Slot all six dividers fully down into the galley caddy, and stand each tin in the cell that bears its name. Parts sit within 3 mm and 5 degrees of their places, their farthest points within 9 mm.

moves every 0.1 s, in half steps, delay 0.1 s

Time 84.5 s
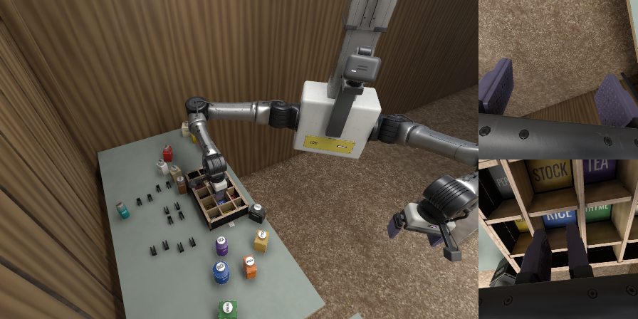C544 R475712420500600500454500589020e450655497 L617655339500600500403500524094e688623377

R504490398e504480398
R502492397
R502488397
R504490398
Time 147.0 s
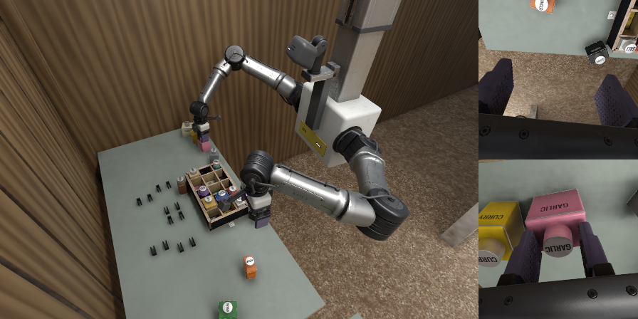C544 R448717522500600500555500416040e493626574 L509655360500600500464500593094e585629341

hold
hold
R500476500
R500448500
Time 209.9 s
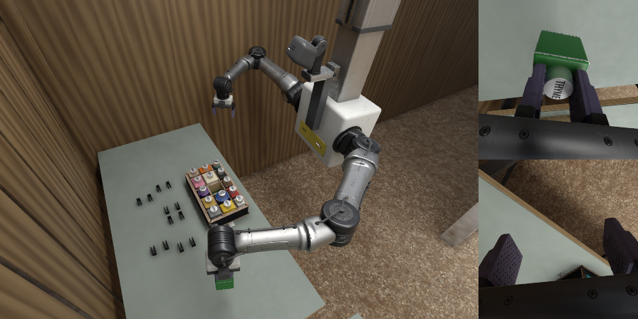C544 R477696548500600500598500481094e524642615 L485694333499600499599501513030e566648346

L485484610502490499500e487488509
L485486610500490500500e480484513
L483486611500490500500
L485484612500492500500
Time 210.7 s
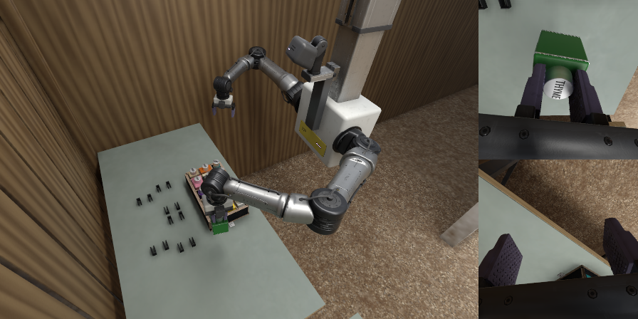C544 R477695548500600500598500481094e524642615 L479688379500600500596501527030e558644352

L483484611500490500500e458482543
L485484610502490501500e457488545
L486484608502490501500e456486550
L485486610500492500500e454486556
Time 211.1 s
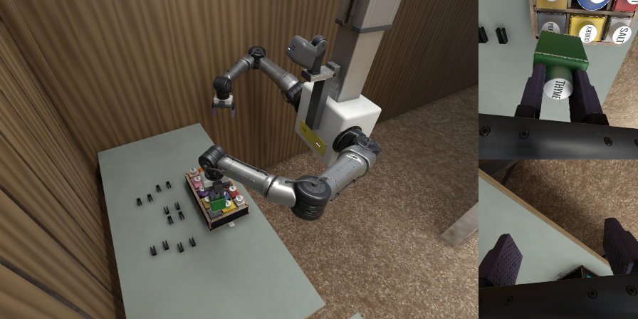C544 R477696548500600500598500481094e524642615 L476685403500600500594500534030e548640361

L485488610500492500500e453488562
L485498610500490500500e454492564
L485514604500490500500e456502565
L489544580500490500500e464520550
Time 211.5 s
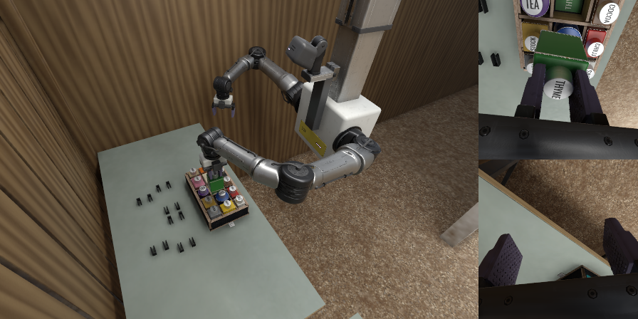C544 R477695548500600500598500481094e524642615 L473684426500600499591500541030e539638374

L493570552502492501500e475532531
L498570524502494501500e486534513
L500552506500496500500
L500528500
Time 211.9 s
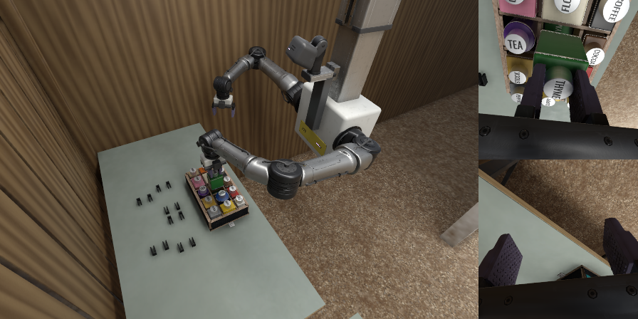C544 R477695549500600500598500481094e524642615 L471695436500600500589500545030e533643382

hold
hold
hold
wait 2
L501508498500498500500
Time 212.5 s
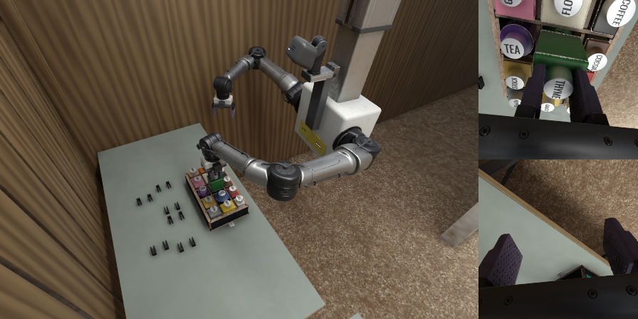C544 R477696548500600500598500481094e524642615 L471698436500600500589500546030e532645382

L501518498
L501528498
L500530500
L500536500
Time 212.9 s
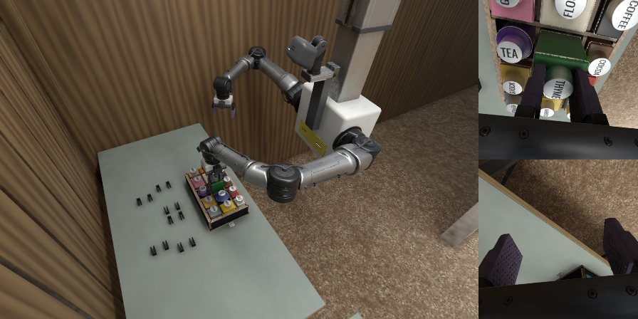C544 R477696548500600500598500481094e524642615 L471703435500600500588500547030e532647381

L500540500
L500542500
L500538500
L500530500
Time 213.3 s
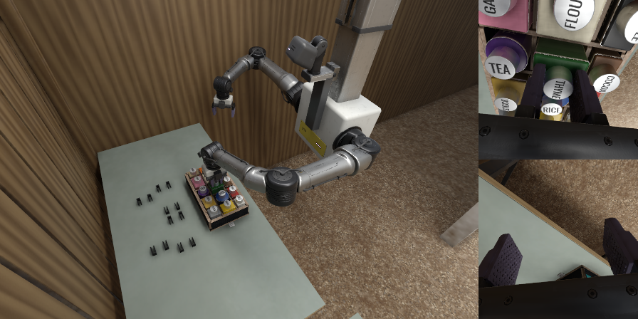C544 R477696548500600500598500481094e524642615 L471711435500600500588500547030e532652382

L498518499499500502510
L500508500500500500508
L500504500
hold
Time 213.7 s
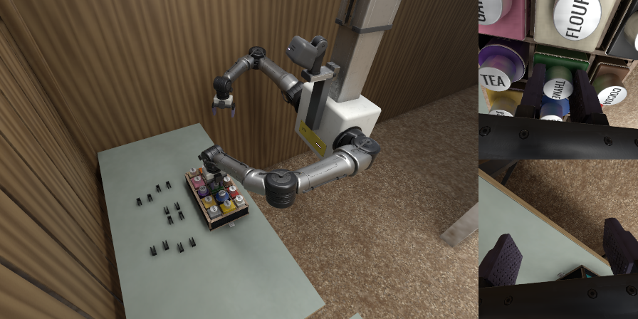C544 R477695548500600500598500481094e524642615 L471715435500600500588500547033e532654382

hold
hold
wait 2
L500476500e502478499
L500450500500500500540
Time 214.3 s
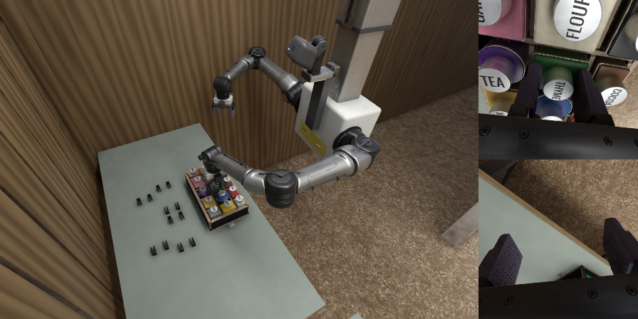C544 R477696548500600500598500481094e524642615 L471715435500600500588500547038e532655382

L498424499499500502540
L500416500500500500540
L500424500500500500540
L500446500500500500540
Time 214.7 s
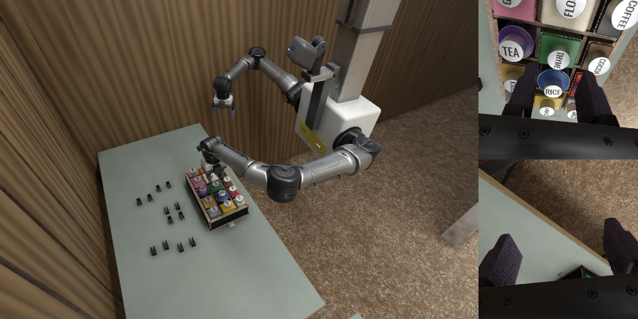C544 R477695548500600500598500481094e524643615 L471701435499600500588501547044e532647381

L500472500500500500540
hold
hold
hold
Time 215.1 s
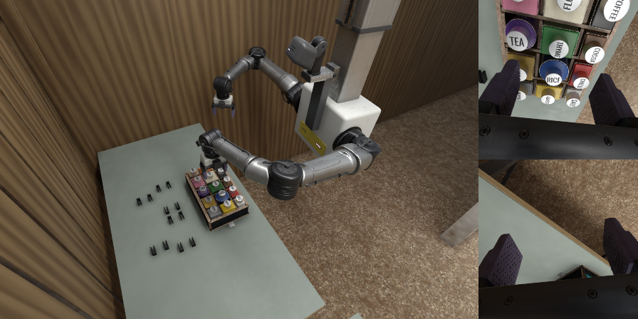C544 R477696548500600500598500481094e524643615 L471694435499600500588501547085e533643381

hold
hold
hold
hold
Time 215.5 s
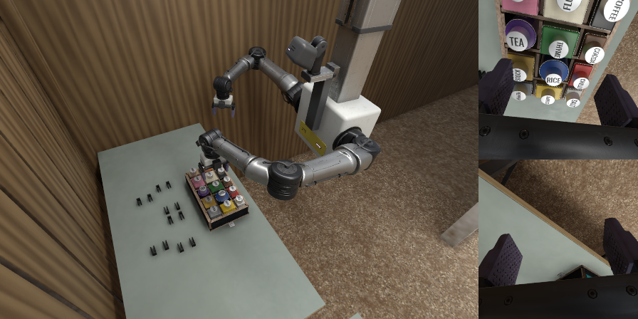C544 R477695548500600500598500481094e524643615 L471694435499600500588501547093e533643381

hold
hold
hold
hold
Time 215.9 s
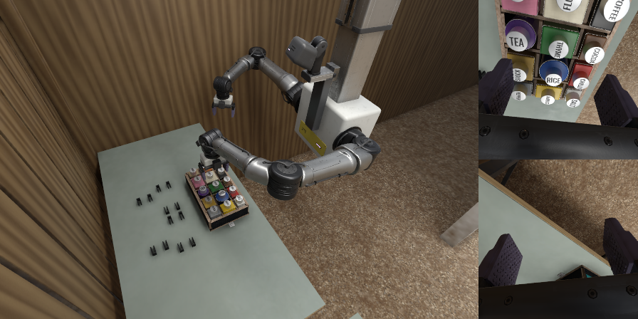C544 R477695548500600500598500481094e524643615 L471694435499600500588501547093e533643381

done
